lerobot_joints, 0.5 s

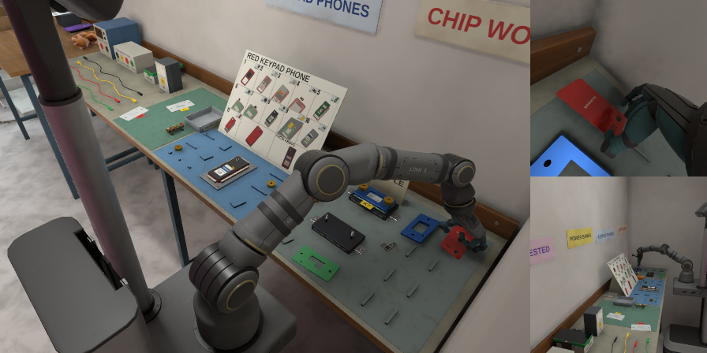R joints 4 51 -33 59 6 59 66, 583 -249 26, 10 22 -97, 3 -98 -22, 33, tips 13 8 92, 13 70 93, 5 37 62. Torso joints 474. Base. Camera -170 -341 704, 54 55 -63, 72 -69 1
{"j1.pos": 3.6, "j2.pos": 51.2, "j3.pos": -33.3, "j4.pos": 59.3, "j5.pos": 6.3, "j6.pos": 58.9, "j7.pos": 66.0, "grip.pos": 41, "thumb_x.pos": 12.9, "thumb_y.pos": 8.1, "thumb_z.pos": 92.1, "index_x.pos": 13.0, "index_y.pos": 70.4, "index_z.pos": 93.1, "middle_x.pos": 5.1, "middle_y.pos": 36.7, "middle_z.pos": 62.5, "t1.pos": 474.2, "forward.pos": 0.0, "left.pos": 0.0, "turn_left.pos": 0.0}

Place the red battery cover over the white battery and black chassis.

{"j1.pos": 1.9, "j2.pos": 55.2, "j3.pos": -34.5, "j4.pos": 57.7, "j5.pos": 4.8, "j6.pos": 57.4, "j7.pos": 69.6, "grip.pos": 41, "thumb_x.pos": 13.3, "thumb_y.pos": 8.1, "thumb_z.pos": 92.2, "index_x.pos": 13.0, "index_y.pos": 70.6, "index_z.pos": 93.1, "middle_x.pos": 5.1, "middle_y.pos": 36.7, "middle_z.pos": 62.6, "t1.pos": 474.2, "forward.pos": 0.0, "left.pos": 0.1, "turn_left.pos": 0.0}
